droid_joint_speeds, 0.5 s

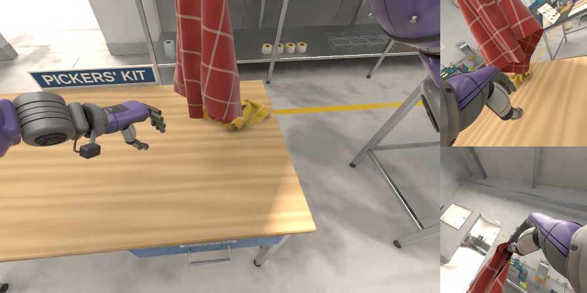R joints 90 33 -38 119 31 -57 47, 536 -21 1419, 73 50 -47, 44 19 88, 0, tips 16 42 125, 22 55 126, 6 49 124, -12 47 122. L joints 110 61 -118 115 52 -18 39, 478 136 986, 14 -20 -97, -74 63 -24, 44, tips 15 -19 124, 21 -77 126, 4 -78 125, -13 -80 121. Torso joints 499. Base. Head -5 52. Camera 122 -6 1385, 61 -5 -79, -9 -100 0

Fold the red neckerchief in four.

[-0.03, -0.13, 0.04, 0.05, -0.24, -0.30, 0.27, 1.00, 0.000, 0.000, 0.000, 0.000, 0.000, 0.000, 0.000, 0.000, 0.000, 0.000, 0.000, 0.000, -0.56, 0.17, 0.53, 0.10, -0.58, 0.02, 0.60, 0.48, 0.000, 0.000, 0.000, 0.000, 0.000, 0.000, 0.000, 0.000, 0.000, 0.000, 0.000, 0.000, 0.000, 0.000, 0.000, 0.000, 0.00, 0.00]
